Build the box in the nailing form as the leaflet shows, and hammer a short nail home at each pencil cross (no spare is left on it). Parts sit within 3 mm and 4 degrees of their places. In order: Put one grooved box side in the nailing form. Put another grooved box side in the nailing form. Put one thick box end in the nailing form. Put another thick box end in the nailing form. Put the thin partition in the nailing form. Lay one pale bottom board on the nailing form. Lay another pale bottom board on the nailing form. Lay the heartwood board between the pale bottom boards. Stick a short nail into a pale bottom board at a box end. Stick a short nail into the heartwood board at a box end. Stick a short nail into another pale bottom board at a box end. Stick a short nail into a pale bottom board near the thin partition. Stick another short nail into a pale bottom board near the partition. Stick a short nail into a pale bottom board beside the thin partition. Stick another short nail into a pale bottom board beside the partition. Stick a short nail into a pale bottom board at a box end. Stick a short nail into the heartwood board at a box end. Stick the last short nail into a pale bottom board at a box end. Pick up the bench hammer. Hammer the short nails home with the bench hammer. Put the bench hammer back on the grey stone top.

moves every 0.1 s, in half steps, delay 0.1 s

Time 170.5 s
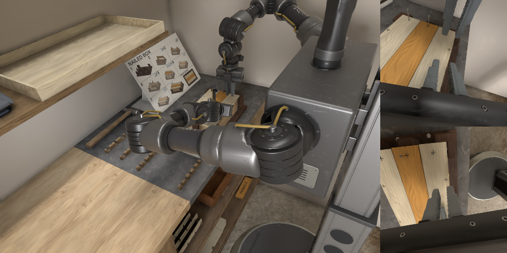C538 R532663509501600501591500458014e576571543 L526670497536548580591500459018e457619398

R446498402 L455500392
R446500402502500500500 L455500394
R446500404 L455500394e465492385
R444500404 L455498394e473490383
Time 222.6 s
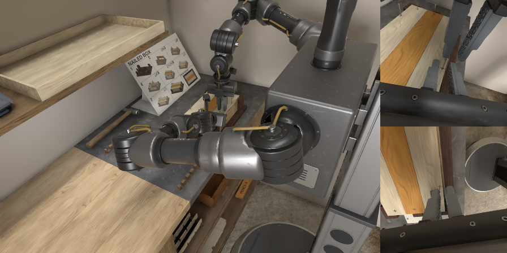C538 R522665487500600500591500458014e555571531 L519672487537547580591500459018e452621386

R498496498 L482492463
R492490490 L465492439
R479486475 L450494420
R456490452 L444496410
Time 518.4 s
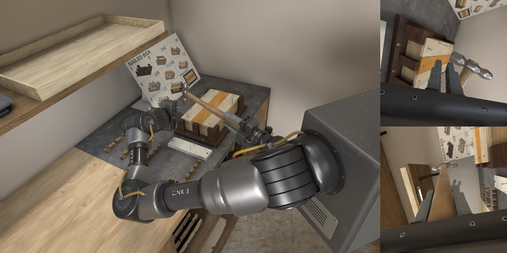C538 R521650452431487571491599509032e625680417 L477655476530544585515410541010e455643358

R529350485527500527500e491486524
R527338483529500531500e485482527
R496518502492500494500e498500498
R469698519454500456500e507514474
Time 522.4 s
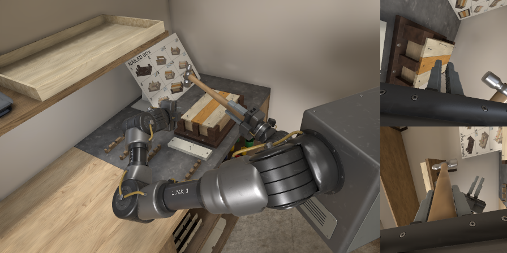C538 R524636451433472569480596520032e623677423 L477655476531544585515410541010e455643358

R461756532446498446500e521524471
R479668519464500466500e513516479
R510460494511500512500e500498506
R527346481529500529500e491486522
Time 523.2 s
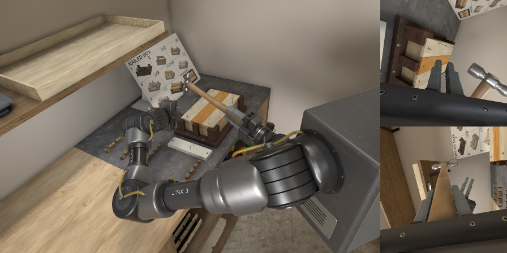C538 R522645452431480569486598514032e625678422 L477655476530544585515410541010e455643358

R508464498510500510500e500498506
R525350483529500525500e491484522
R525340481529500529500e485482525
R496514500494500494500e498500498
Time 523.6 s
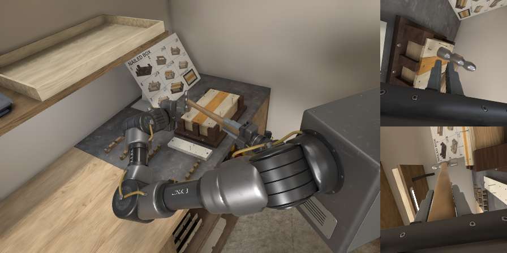C538 R521653453430487570491599510032e626679421 L477655476531544585515410541010e455643358

R471696521454500456500e509516476
R481656519466500465500e511514479
R510460498511500512500e502496506
R527350483529500527500e491486522
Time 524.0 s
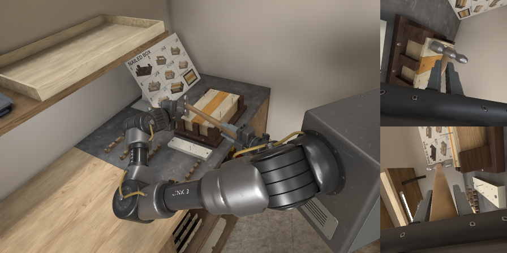C538 R519665454429498571498600502036e626680420 L477655476530544585515410541010e455643358

R525340483529500531500e485482525
R496518502494500494500e498500498
R471696521454500456500e509516476
R481658519466500465500e509514480
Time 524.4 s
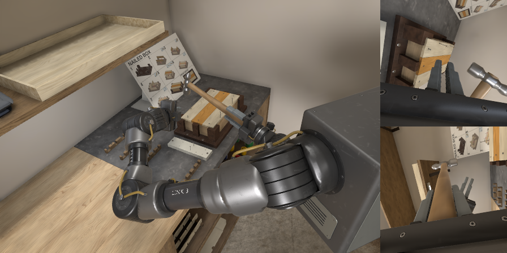C538 R522645452431480569486598514032e625677423 L477655476531544585515410541010e455643358

R508464498508500510500e500498506
R527350481527500525500e491486522
R527340481529500529500e485482525
R496518500494500494500e498500498
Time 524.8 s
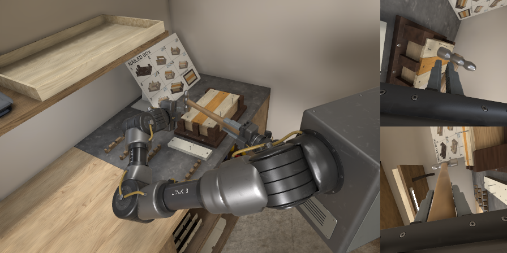C538 R521653453430486570490599510032e626679422 L477655476531544585515410541010e455643358

R471698521454500456500e509516476
R479658519466500465500e509514480
R508462498510500510500e502496506
R525350485529500527500e491484524
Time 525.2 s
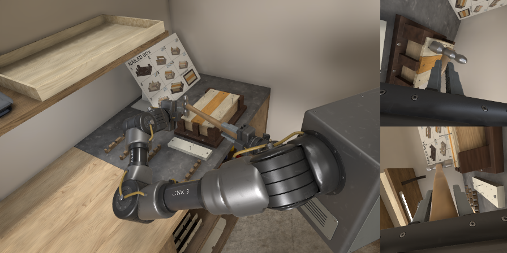C538 R519665454429498571498600502036e626679420 L477655476530544585515410541010e455643358

R525340481529500531500e485482525
R496518500494500494500e498500498
R471696521454500456500e509516476
R481656519466500465500e511514481
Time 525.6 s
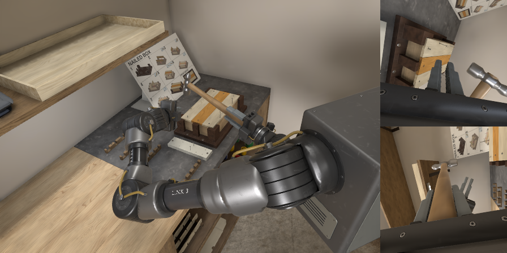C538 R522645452431480569486598514032e625677423 L477655476531544585515410541010e455643358

R510462500510500510500e502498506
R527350485529500527500e491486522
R529314479536500536500e481478529
R521366481527500529500e483482523
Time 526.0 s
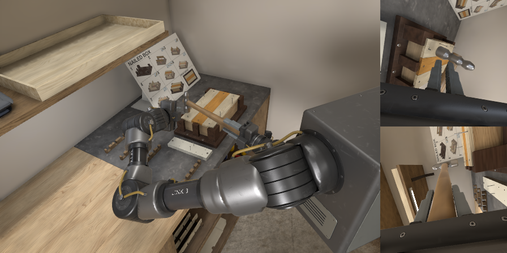C538 R521653453430486570491599510032e626678422 L477655476531544585515410541010e455643358

R512440489e492490510
hold
hold
hold
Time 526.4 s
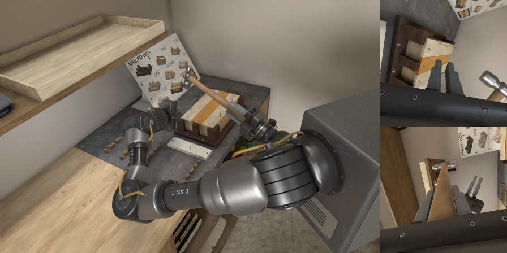C538 R524637451432473568481596519032e624676425 L477655476531544585515410541010e455643358

hold
R475644517471500469500
R459760528443500444500e514526461
R477682517462502462500e509518472
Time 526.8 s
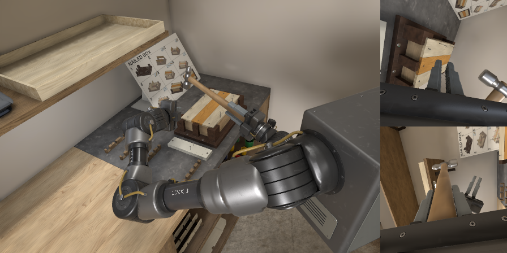C538 R522642452431478569485598515032e625677424 L477655476530544585515410541010e455643358

R506460492510502510500e492496502
R523350479527502525500e481484517
R521340479529504529500e475482517
R494518500492502494500e494500492
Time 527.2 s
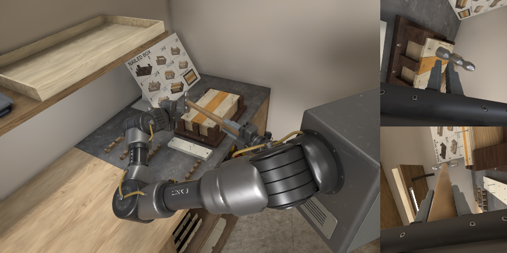C538 R521653452431487571491599510032e625678421 L477655476531544585515410541010e455643358

R471696521454500458500e507516472
R483658519465500468500e513516479
R510462498510500510500e500498506
R525348483529500525500e489484525
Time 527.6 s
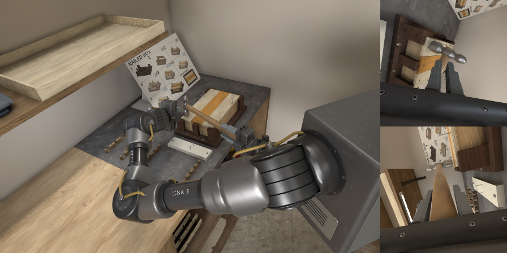C538 R518665453431498572498600501036e625679419 L477655476530544585515410541010e455643358

R523338481531500529500e483480525
R496518500494500494500e498500498
R471700521454500456500e509518474
R481660519464500466500e511516477
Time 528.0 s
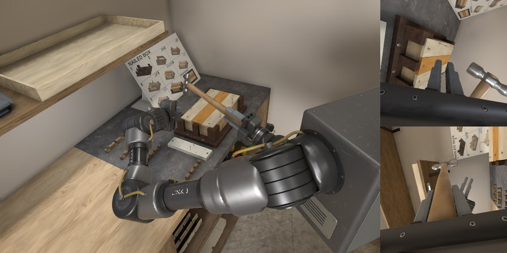C538 R521645451432480570487598514032e623677422 L477655476531544585515410541010e455643358

R508460498511500512500e500496506
R527348483529500527500e491484524
R525340481529500529500e483480525
R496518500492500494500e498500496
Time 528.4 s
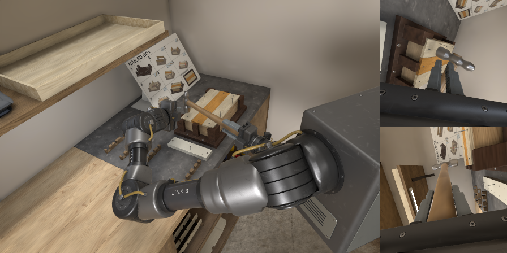C538 R521653452431486571491599510032e624678421 L477655476531544585515410541010e455643358

R471696521454500458500e509516474
R483656519467502467500e511516479
R508466498510500510500e502498506
R525350485529500527500e491484524
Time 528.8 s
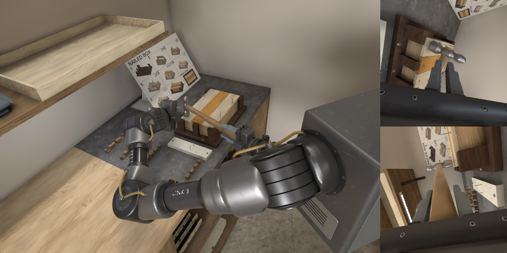C538 R518665453431498572498600501036e624679419 L477655476530544585515410541010e455643358

R523340483529500529500e485480527
R496516500494500494500e498500498
R471698521454500456500e511518473
R483658519467502467500e513518477
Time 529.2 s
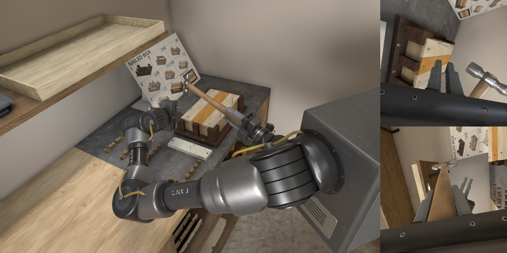C538 R521646451432481571487598514032e623677423 L477655476531544585515410541010e455643358

R508466498510500510500e500498506
R527350481527500527500e491484524
R525332481531500531500e487488513
R504482498500500502500e501510478
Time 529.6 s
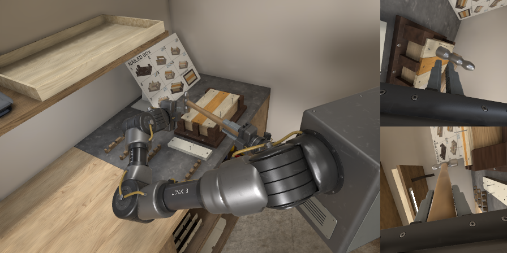C538 R521654452431487571491599510032e624678422 L477655476531544585515410541010e455643358

R477668519460500462500e512526457
R473706523454500456500e512522465
R496544506492500492500e504504494
R518404489521500517500e499492516
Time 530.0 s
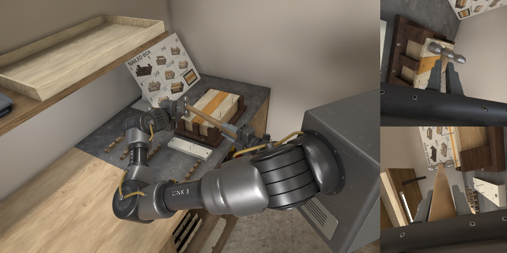C538 R518665453431499572499600501034e625680417 L477655476530544585515410541010e455643358

R527322481533500533500e487482529
R525326479536500534500e481478529
R517394483523500523500
R508462494
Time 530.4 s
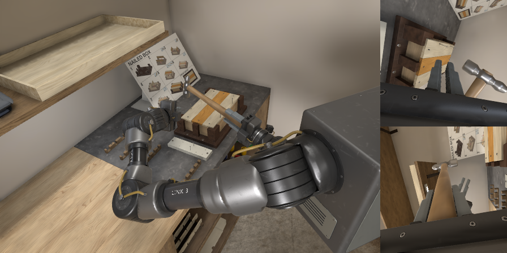C538 R522641451433475570483597518032e623678421 L477655476531544585515410541010e455643358

hold
hold
hold
R502496498
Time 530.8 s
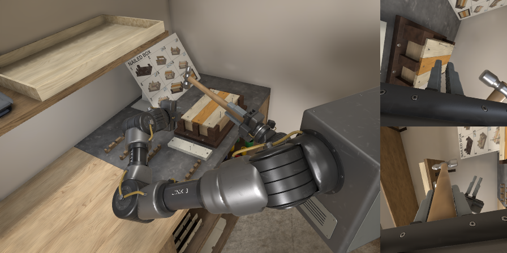C538 R523637450433473569481596520032e623677421 L477655476531544585515410541010e455643358

hold
hold
R502498500
hold
hold
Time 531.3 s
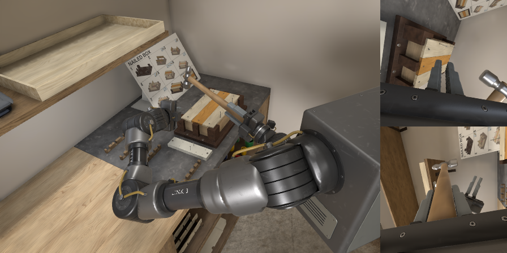C538 R523637450433472569481596520032e623677421 L477655476531544585515410541010e455643358

R502494498
R500510500502500500500
R481630515473500473500
R463752528446500446500e514524463
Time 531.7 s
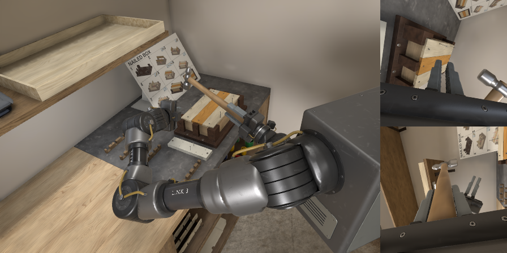C538 R523639450433475570483597519032e623678421 L477655476531544585515410541010e455643358

R479676517462502464500e509516476
R506476496508502510500e500498506
R527354481529500527500e493488522
R527330479533500531500e485482527
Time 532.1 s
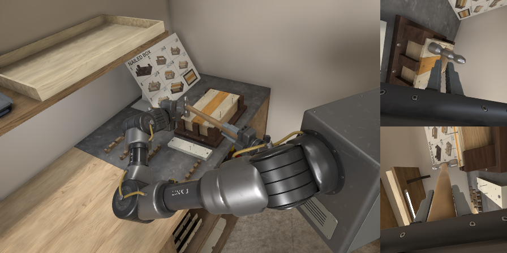C538 R520660452431492572495600506032e625680417 L477655476530544585515410541010e455643358

R500490498498500500500e496498502
R473688519456500460500e507514474
R479670519462500464500
R506484500504500504500
